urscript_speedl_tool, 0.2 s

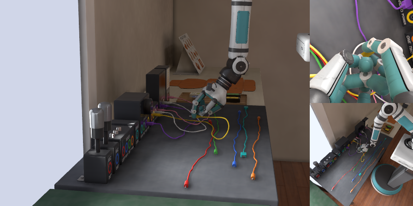R 166 455 1819, -60 79 -11, -10 6 99, 16, tips 0 13 127, 16 -7 146, 9 14 146, 14 -10 105, 22 8 82. Base. Camera 519, 0 21 98, 100 0 0

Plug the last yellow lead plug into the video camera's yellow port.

speedl(in_tool([0.123, 0.057, 0.148, -0.02, 0.14, 0.13]), a=5)
rq_move(215)
set_thumb([0.000, 0.000, 0.000])
set_index([0.000, 0.000, 0.000])
set_middle([0.000, 0.000, 0.000])
set_ring([0.000, 0.000, 0.000])
set_little([0.000, 0.000, 0.000])
set_base([0.000, 0.000, 0.00])
